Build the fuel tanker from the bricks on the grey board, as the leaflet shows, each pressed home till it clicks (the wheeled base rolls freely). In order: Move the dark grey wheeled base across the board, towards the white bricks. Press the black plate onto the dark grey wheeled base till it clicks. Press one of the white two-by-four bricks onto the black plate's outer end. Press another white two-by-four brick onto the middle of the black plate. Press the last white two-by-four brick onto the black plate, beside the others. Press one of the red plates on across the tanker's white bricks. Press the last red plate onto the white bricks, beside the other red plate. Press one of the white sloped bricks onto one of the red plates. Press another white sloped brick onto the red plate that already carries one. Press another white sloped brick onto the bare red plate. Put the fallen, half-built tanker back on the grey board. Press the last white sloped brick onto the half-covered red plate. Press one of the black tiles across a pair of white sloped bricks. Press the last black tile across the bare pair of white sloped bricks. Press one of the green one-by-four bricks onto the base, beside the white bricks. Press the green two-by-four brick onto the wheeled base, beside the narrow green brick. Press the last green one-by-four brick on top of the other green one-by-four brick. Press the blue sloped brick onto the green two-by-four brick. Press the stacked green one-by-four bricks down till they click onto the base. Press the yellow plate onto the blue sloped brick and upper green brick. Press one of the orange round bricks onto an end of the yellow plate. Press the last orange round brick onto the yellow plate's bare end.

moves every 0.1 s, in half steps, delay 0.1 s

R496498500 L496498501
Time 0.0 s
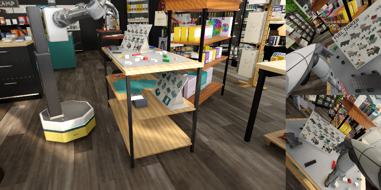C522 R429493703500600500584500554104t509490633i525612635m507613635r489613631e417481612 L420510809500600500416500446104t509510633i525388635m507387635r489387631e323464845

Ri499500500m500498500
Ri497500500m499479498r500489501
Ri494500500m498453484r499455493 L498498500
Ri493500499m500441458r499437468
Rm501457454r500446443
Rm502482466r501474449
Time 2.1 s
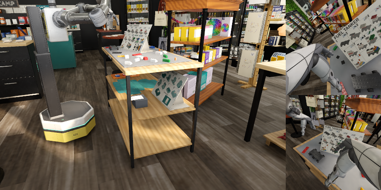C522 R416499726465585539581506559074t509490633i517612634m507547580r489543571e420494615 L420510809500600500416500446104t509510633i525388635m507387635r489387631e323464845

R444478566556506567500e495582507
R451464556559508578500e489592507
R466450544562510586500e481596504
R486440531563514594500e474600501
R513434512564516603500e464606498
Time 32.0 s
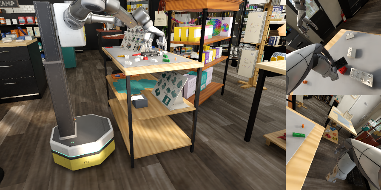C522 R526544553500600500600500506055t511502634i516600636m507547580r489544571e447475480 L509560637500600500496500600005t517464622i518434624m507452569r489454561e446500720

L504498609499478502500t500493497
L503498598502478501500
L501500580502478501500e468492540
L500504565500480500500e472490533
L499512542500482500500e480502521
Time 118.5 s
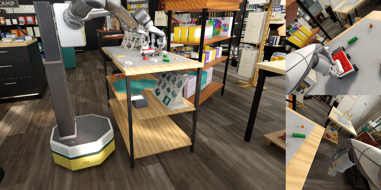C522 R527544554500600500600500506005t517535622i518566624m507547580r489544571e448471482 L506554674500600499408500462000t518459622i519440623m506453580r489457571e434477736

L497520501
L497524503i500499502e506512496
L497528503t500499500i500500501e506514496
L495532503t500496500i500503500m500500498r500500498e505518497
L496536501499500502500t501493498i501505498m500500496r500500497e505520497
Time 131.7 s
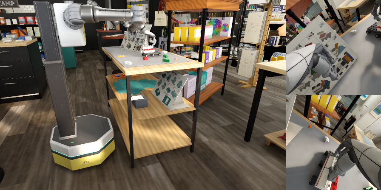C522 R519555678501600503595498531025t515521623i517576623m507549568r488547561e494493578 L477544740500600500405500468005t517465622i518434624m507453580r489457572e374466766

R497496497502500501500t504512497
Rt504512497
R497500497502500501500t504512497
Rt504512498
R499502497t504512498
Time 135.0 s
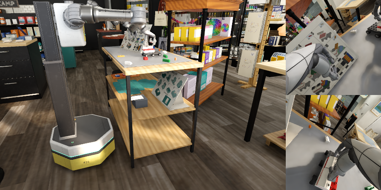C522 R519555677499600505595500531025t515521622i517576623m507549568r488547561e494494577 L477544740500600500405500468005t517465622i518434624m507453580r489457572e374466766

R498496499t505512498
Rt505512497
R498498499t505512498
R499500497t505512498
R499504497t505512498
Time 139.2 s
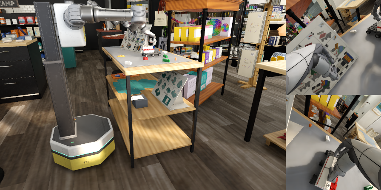C522 R518555678497600502595502531029t514519623i517580623m507548569r488546561e494492578 L477544740500600500405500468005t517465622i518434624m507453580r489457572e374467766

R499492497499500497500t500500499m500500506r501499506
R499488497496500494500t500501499i500498500m500500508r501499506
R497490497t501505499i501495500
R496496494499500497500t501505500r500499503
R497500491i501495500
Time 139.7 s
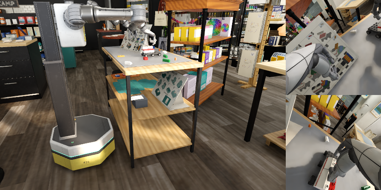C522 R518553678500600500595500531026t515521622i517579623m507547580r490544571e494491579 L477544740500600500405500468005t517465622i518434624m507453580r489457572e374467766

R499500491i500495500
Rt500504500i500495500
Rt501504500i501495500
Rt501505500i501495500
Rt501505500i501495500
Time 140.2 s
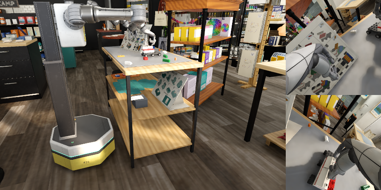C522 R518553677500600500595500531017t516526622i518572624m507547581r490543571e494491578 L477544740500600500405500468005t517465622i518434624m507453580r489457572e374467766

Rt501505500i500495500
Rt501505500i500495500
Rt501505500i500495500
Rt501505500i501495500
Rt501505500i501495500
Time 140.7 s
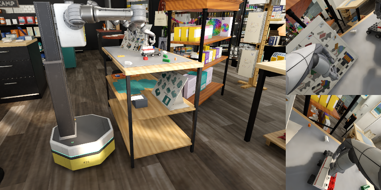C522 R518553677500600500595500531006t517534622i519565624m507547580r490543571e494491578 L477544740500600500405500468005t517465622i518434624m507453580r489457572e374467766

Rt501505500
Rt500502500i499499500
Rt500503499i500496498m500500499r500500499
R497502497t501502500i500499500m500499500r499500500
R495504496t500503499i500497499m500500499
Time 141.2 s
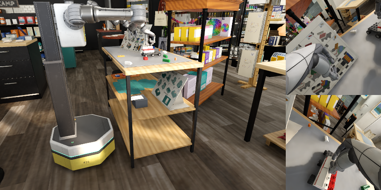C522 R518553677500600500595500531000t518539622i519561624m507547580r490543571e494491578 L477544740500600500405500468005t517465622i518434624m507453580r489457572e374467766

R495506496t500506498i501495497m500500497r500501498
R497508497t500499500i499500500m500501500r501500500
R497512497t500499501i500502501m500500501
R499516497
R499520496i499503502m500500501
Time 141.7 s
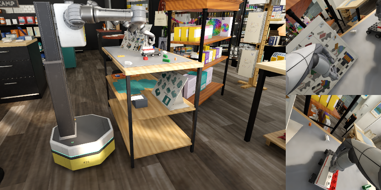C522 R518555677500600500595500531000t518542621i520558622m507547579r490543571e494493578 L477544740500600500405500468005t517465622i518434624m507453580r489457572e374467766

R499524496t500498502i499504503
R499530496t499497502
R500534494t500500501i500500501
R501534492t500503500i501497500m500500497r500500497
Rt500506499i501495499
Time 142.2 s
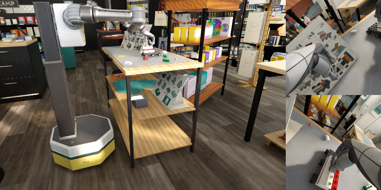C522 R518556677501600501595499531000t519543620i520558621m507547580r490543571e494494579 L477544740500600500405500468005t517465622i518434624m507453580r489457572e374467766

R501532492t500506499i501494498m500500496r500500497
Rt500506500m500500497r500500497
Rt500505500m500500497r500500497
Rt500505500m500500497r500500497
Rt500505500m500500497r500500497
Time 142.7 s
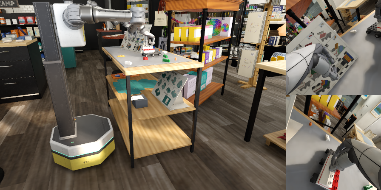C522 R518557677500600501595499531000t519545619i521556620m507547575r490543566e494494579 L477544740500600500405500468005t517465622i518434624m507453580r489457572e374467766

Rt500505500m500500497 Lt500501500i500499500
R500524494t500503500i500497500m500500499r499500500 Lt499505500i499495500
R500516494t499498502i499503502m500500504r500500504 Lt499508500i499492500
R499506496t498493503i498508503m500499508r500500507 Lt498511500i499490500
R499496496t498492504i498509504m500499505e499492502 Lt498511500i499489499
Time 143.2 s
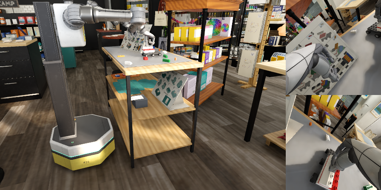C522 R518557677500600500595500531000t519545619i521556620m507547572r489543565e494494579 L477544740500600500405500468011t517469622i518429624m507453580r489457572e374467766

R497486495t498491504m500499504r500500504e501486504 L504498489500498500500t498511502i499489501
R496474492t498492503i498507503m500501502 L511502478500494500500i499493502
R499470477t499496502i499502501 L520506466500490500500
R502472454500502500500t500499500 L529506457501486498500
R503484434500504500500t500502499i500499499 L538510443502486501500
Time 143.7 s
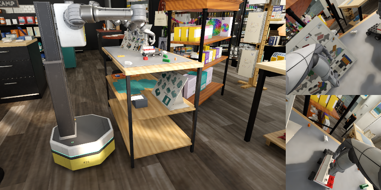C522 R518552674500600500595500531006t517534623i518566624m507547580r490543571e494491577 L481545735500600499407500463032t514483624i516416626m507453580r489457572e379467765

R504490417500506500500i500499499e506490430 L545512433502486501500e592512478
R505492401500506500500t500502499e502488417 L555514423500484500500e603514469
R507492389500506500500e498490403 L562518415501484498500e610518460
R507494382499506502500e492490396 L571520414501486498500e619526447
R506494380499506502500e485490394 L580522417500486500500e617526438
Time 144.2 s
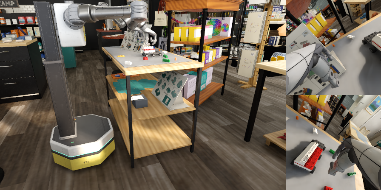C522 R520549650501600501597499526004t517536622i518565624m507547580r490543571e495488555 L495549716500600500413500450032t514483624i516416626m507453580r489457572e403471759

R507492378499506502500e476488393 L592522431500486500500e612528429
R507492378497508501500e470486393 L601522449501486498500e602532426
R507492378497508501500e462486397 L607522470501484498500e590534426
R506492380499506502500e456484397 L611520488501484498500e583536420
R506492380500506500500e449482399 L611520501501486498500e573540419
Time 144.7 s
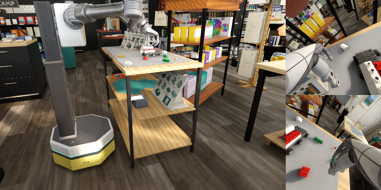C522 R522548617500600501598500520004t517536622i518565624m507547580r490543571e488484526 L522556703499600500421499438032t514483624i516416626m507453580r489457572e430478740

R506492380500506500500e443480405 L608518510501486496500e566542416
R505492382499506502500e437480412 L598516516501486496500e560544419
R505492382499506502500e432478419 L589514517501486496500e554546413
R505492384498506499500e430476426 L573514516501486496500e546546412
R506492386498506499500 L557516512501484496500
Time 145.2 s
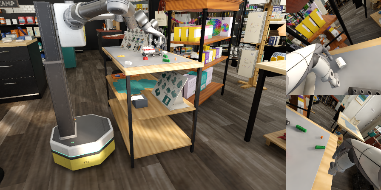C522 R524546588500600501599500515004t517536622i518565624m507547580r490543571e471478499 L547561704499600499430499429032t514483624i516416626m507453580r489457572e447488719

R504490398500506500500 L537518510501486496500
R505492409500506500500 L516522508503490497500
R504494425500506500500 L504514508
R502494437498508499500 L497506508501498498500
R501494452498506499500
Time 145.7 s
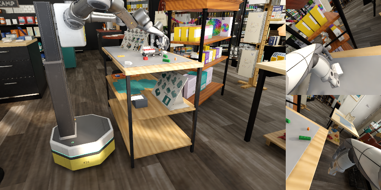C522 R526545561500600501600500509004t517536622i518565624m507547580r490543571e453472485 L557566705500600500437500422032t514483624i516416626m507453580r489457572e453496704

R499496464499504502500
R498498480
hold
hold
hold
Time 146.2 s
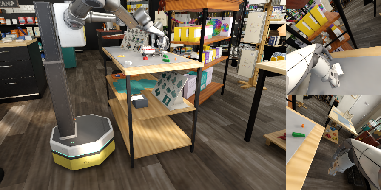C522 R526544553499600501600501506004t517536622i518565624m507547580r490543571e447470482 L557566706500600500438500422032t514483624i516416626m507453580r489457572e453496704

hold
hold
R497496503 L493496502
R496496505 L492496504
hold
hold
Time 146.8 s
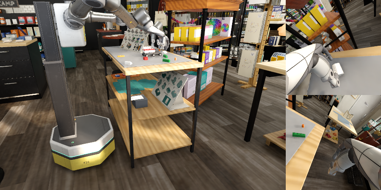C522 R526544553499600500600501506004t517536622i518565624m507547580r490543571e448470482 L556566706500600500438500422032t514483624i516416626m507453580r489457572e453496705

hold
L496510501500502500500
L495522503
L495526503500502500500
L497520503t500498498i500501498
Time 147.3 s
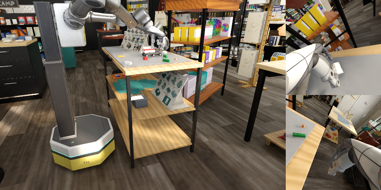C522 R526544553499600500600501506004t517536622i518565624m507547580r490543571e448470482 L556569706500600500437500422032t514483624i516416626m507453580r489457572e453498705

L496512501t501495498i501505498
L496506501t502492498i501508498
Lt502490500i501510500
Lt500501500i500501499
Lt500498499i501504498m500500498r500500498
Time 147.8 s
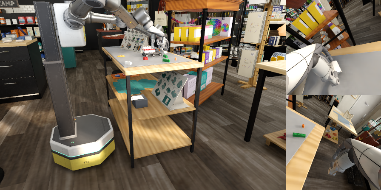C522 R526544553499600500600501506004t517536622i518565624m507547580r490543571e448470482 L556572706500600500436500423024t515477622i517422624m507453580r489457572e453500704

Lt500494498i501508497m500500496r500500497
Lt500491498i501510497r500500497
Lt500489498i501511497m500500497r500500497
L496496501t501489498m500500497r500500497
L496488501t501489498m500500497r500500497
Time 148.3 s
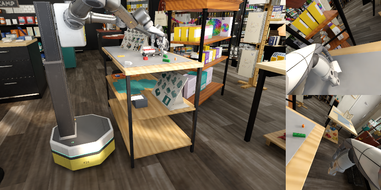C522 R526544553499600500600501506004t517536622i518565624m507547580r490543571e448470482 L556572707500600500436500423024t515478622i517422623m507453576r489457568e453500704

L494480498t501489498m500500497r500500497
L489474488500502500500t501489498m500500497r500499497
L485470476500504500500t501489498m500500497r500499497
L479470461500506500500t501489498m500500497r500499497e499474508
L473474449500508500500t501489497m500499497e497470509
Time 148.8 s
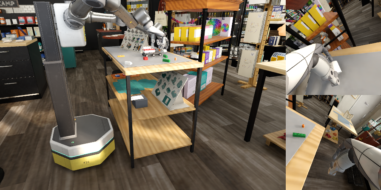C522 R526544554499600500600501506004t517536622i518565624m507547580r490543571e448470482 L555567704500600500435500424024t515478622i517422623m507453571r489456563e452496707

L466474436498508499500t501489497r500499498e499472508
L464472429497508501500t501489497m500499498e501472503
L460470417499508502500t501489498m500499499r500498499
L455468407499508502500t501489498
L455460401499508502500t501489498
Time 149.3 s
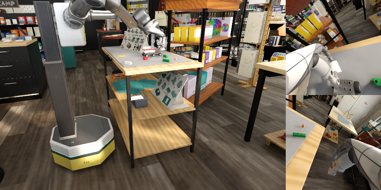C522 R526544554499600500600501506004t517536622i518565624m507547580r490543571e448470482 L547561686500600500430501429025t515478622i517422623m507452568r489454561e451487710

L451462400499508502500t501489497e509472473
L451462400499508502500t501489497e508468469
L454464403499508502500t501489497
L458468410499508502500t501489498
L462470418499510502500t501489498
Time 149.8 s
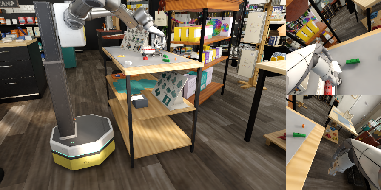C522 R526544553499600500600501506004t517536622i518565624m507547580r490543571e448470482 L535551660500600500425501434025t515478622i517422623m507451568r489453560e453479705

L466472430500510500500t501489498
L469476439500508500500t501489497
L475482449497508501500t501489497e504484474
L478484457497508501500t501489497e503484478
L483486469500506500500t501489498e504494482
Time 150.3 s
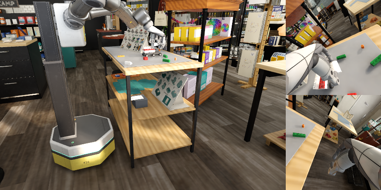C522 R526544553499600500600501506004t517536622i518565624m507547580r490543571e448470482 L527545641500600500420500440025t515478622i517422623m507451568r489453560e454475698

L486488479500504500500t501489498
Lt501489498
L496496499499502502500t501489497
L497498501t501489497
Lt501489497
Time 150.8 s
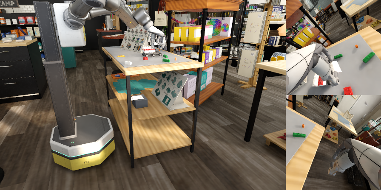C522 R526544553499600500600501506004t517536622i518565624m507547580r490543571e448470482 L525543636500600500418500443025t515478622i517422623m507451568r489453560e455473696

Lt501489497
Lt501489498
L497498501t501489498
Lt501489498
Lt501489497
L497498501501500498500t501489497
Lt501489497
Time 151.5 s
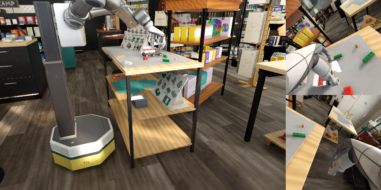C522 R526544553499600500600501506004t517536622i518565624m507547580r490543571e448470482 L525543636499600500418499443025t515478622i517422623m507451568r489453560e455473695

L497498501t501489497
Lt501489497 B500503498
Lt501489498 B500511494
Lt501489498 B500523488
Lt501489498 B500535483
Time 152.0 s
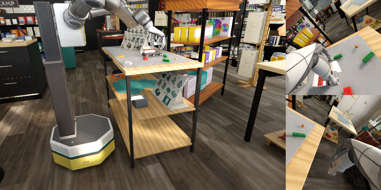C522 R525544553499600501600501505004t517536622i518565624m507547580r490543571e446470483 L525543636500600501417500444025t515478622i517422624m507451568r489453560e455473696

Lt501489497 B500545477
Lt501489497 B500554473
Lt501489497 B500560469
Lt501489497 B500564467
Lt501489497 B500565467
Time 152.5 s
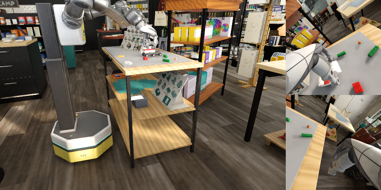C522 R512544564499600500600501497004t517536622i518565624m507547580r490543571e428470500 L519543646500600500412500452025t515478622i517422624m507451568r489453560e455473712

Lt501489498 B501565467
Lt501489498 B501562468
Lt501489498 B500557471
Lt501489497 B500549475
Lt501489497 B500540480
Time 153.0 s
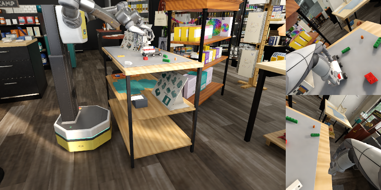C522 R496544578500600500599501485004t517536622i518565624m507547580r490543571e404470525 L512543659500600500407500462025t515478622i517422623m507451568r489453560e457473732

Lt501489497 B500528485
Lt501489497 B500516492
Lt501489497
Lt501489497
Lt501489498
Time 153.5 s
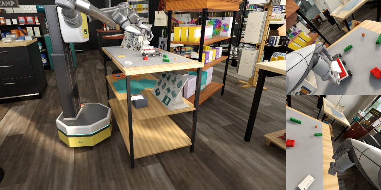C522 R490544584500600500598500480004t517536622i518565624m507547580r490543571e396470535 L510543664500600500406500467025t515478622i517422624m507451568r489453560e458473739

Lt501489498
Lt501489498
Lt501489497
Lt501489497
Lt501489497
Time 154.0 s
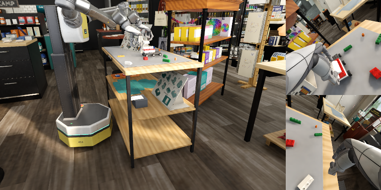C522 R490544584500600500598501480004t517536622i518565624m507547580r490543571e396470535 L510543664500600500406500467025t515478622i517422624m507451568r489453560e458473740

Lt501489497
Lt501489497
R496498504500496500500t500497500i500503500 L498502504t501489497
R496500506500482500500t499493500i499507500 L496514504t501489498
R494502506500468500500t499490500i499509500 L496524504t501489498
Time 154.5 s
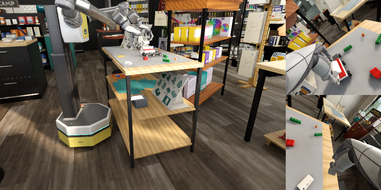C522 R490544584499600501598501481004t517536622i518566624m507547580r490543571e396470535 L510543664500600500406500467025t515478622i517422624m507451568r489453560e458473740

R492504506500454500500t498489500i498511500 L496528504t501489498
R490506505500446500500t498489500i498511500 L496524506t501489497
R490506505500442498500t498490502i499510502 L496512504t501489497
R489508509500442498500 Lt501489497
R487510509500442500500 Lt501489497
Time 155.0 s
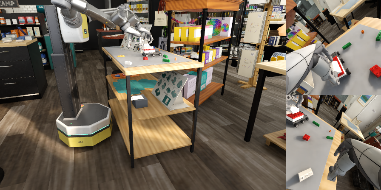C522 R489546585499600500597501523027t515521622i516582624m507547580r490543571e392469534 L510549664500600500406500467025t515478622i517422624m507451568r489453560e459477740

R485510509500442500500 Lt501489497
R485512511500442500500 Lt501489497
R483514511500442500500 Lt500489498
R481516513500442500500 Lt500489498
R481516515500440502500 Lt500489498
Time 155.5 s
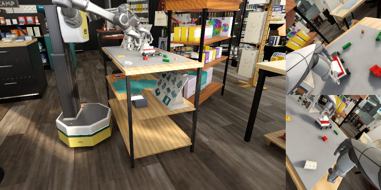C522 R485550587500600500571500570032t514517624i516584626m507547580r490543571e393468535 L510549664500600500406500467025t515478622i517422624m507451568r489453560e459477740

R479518515500440502500 Lt501489497i502511497
R479518517500440500500e543516510 Lt501489497
R477520517500440500500 Lt501489497
R477520517500442502500 Lt500489498
R479520515500442502500 Lt500489498
